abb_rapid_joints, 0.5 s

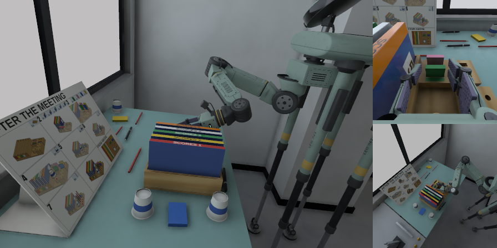R joints 25 105 -96 136 -142 99 112, 687 233 890, 89 3 -46, 3 -100 0, 57. Torso joints 584. Base. Camera 653 995 1269, 2 -91 -41, -99 -7 10
MoveAbsJ [24.7,104.6,-95.6,136.5,-142.0,99.1,111.7], vmax, fine, tool0;
g_MoveTo 57.3;
Set_torso [584.0];
Set_base [0.0,0.0,0.0];

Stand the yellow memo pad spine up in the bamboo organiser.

MoveAbsJ [27.6,109.2,-81.4,134.6,-130.3,100.1,104.1], vmax, fine, tool0;
Set_base [0.1,0.0,0.0];
